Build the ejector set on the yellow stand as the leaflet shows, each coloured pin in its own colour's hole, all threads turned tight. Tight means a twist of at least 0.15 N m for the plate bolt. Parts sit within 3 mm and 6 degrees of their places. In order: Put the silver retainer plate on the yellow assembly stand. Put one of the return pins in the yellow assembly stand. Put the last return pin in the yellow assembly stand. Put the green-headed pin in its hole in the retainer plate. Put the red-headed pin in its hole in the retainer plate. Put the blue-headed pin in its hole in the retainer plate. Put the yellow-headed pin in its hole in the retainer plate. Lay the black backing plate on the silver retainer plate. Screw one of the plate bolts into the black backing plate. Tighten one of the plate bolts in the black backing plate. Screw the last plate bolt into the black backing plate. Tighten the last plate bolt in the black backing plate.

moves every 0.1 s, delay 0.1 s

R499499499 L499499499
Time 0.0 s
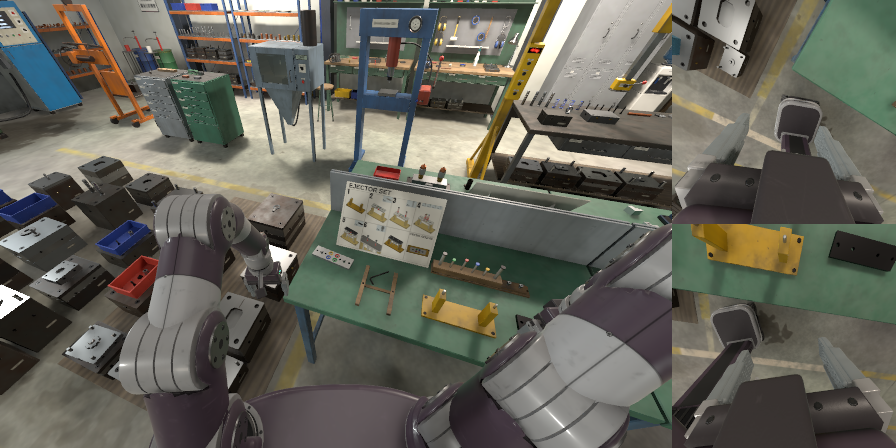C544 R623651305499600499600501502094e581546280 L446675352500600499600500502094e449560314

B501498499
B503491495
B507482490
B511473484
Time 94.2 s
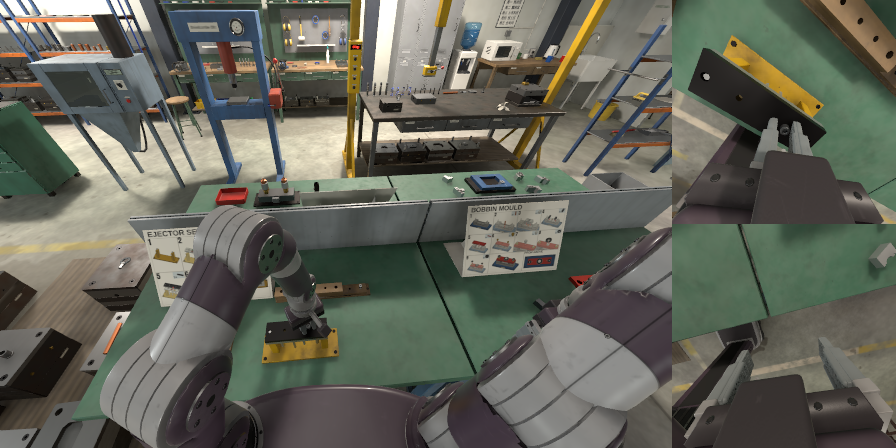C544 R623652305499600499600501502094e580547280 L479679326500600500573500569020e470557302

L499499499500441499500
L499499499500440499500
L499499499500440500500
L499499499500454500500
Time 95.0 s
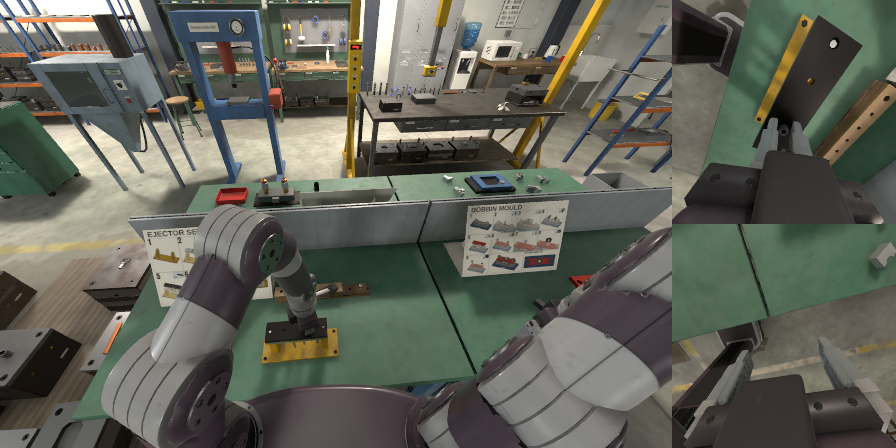C544 R623652305499600499600501502094e580547280 L479679326500600500463500593020e469557302

L499499499500500500480
hold
hold
hold
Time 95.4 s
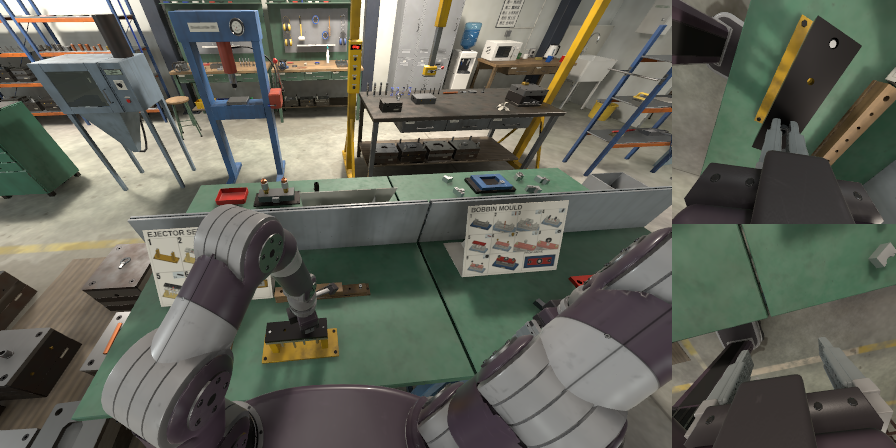C544 R623652305499600499600501502094e580547280 L479679326500600500463500593012e470557302

L499499499500513500500
L499499499500536500500
L499499499500553500500
L499499499500558500500
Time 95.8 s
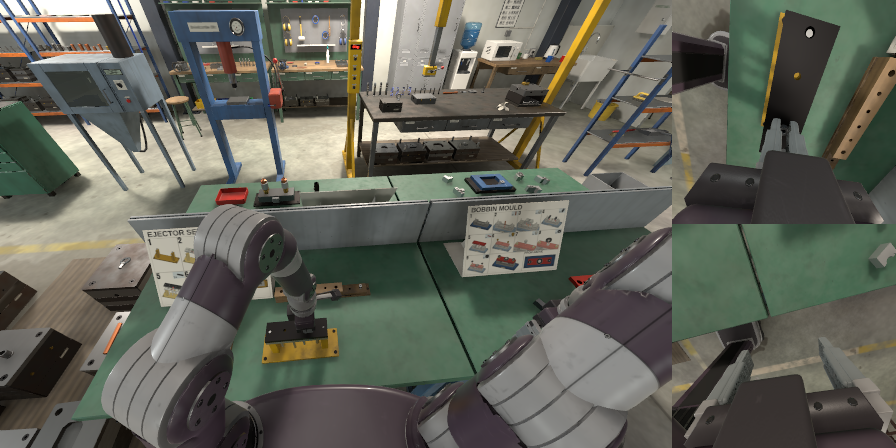C544 R623652305499600499600501502094e580547280 L479679326500600500496500600012e470557302

L499499499500559500500
L499499498500559500500
L499499498501560500500
L499499498501560500500
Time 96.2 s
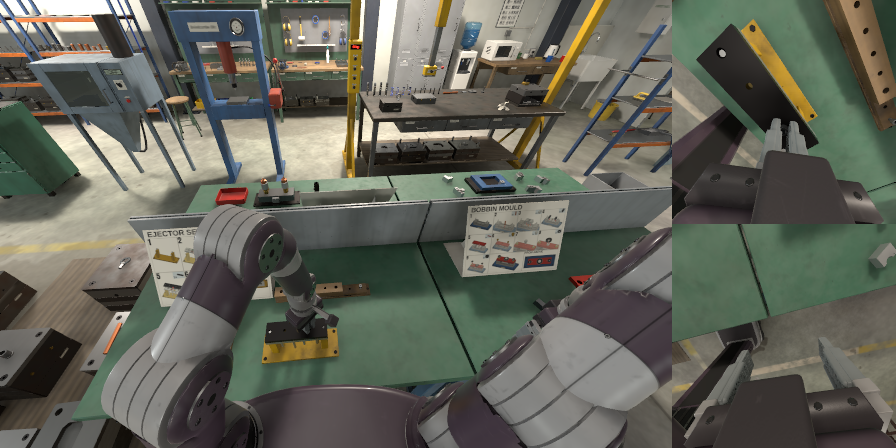C544 R623652305499600499600501502094e580547280 L479679326500600500573500568012e469557302

L498499498500559500500
L498499498500559501500
L498500498500559501500
L498500498500560501500
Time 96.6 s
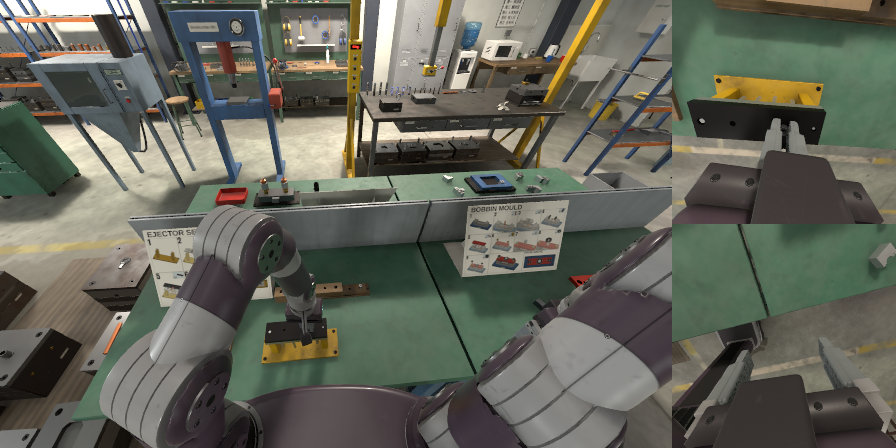C544 R623652305499600499600501502094e580547280 L479679326500600500599500488012e469557302

L498500498500559501500
L497500498500558501500
L497500498500559501500
L497500498501559501500
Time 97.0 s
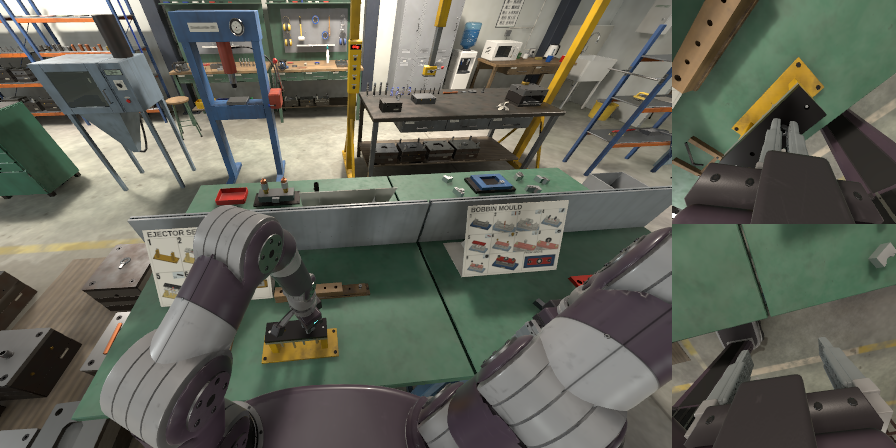C544 R623652305499600499600501502094e580547280 L479679326501600500555499416012e469557302

L497500498501559501500
L497500498501560501500
L497500499500559501500
L497500499500559501500
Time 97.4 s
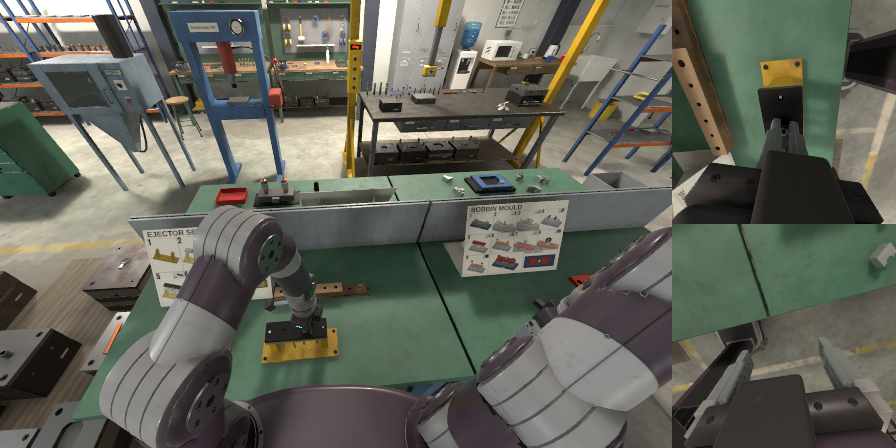C544 R623652305499600499600501502094e580547280 L479679326501600500472500404012e469557302

L497500499501560501500
L497500499501560501500
L497500499501559501500
L497500500500559500500
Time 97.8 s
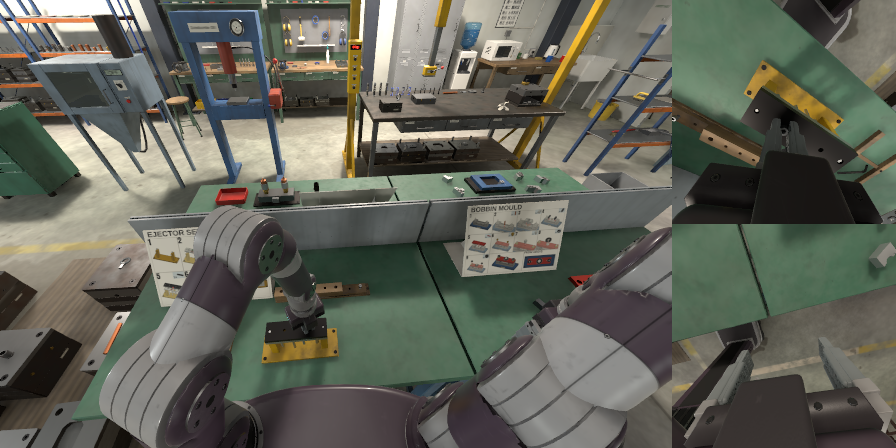C544 R623652305499600499600501502094e580547280 L479679326500600500408500460012e469557302

L497499500500547500500
L498499500501523500500
hold
hold
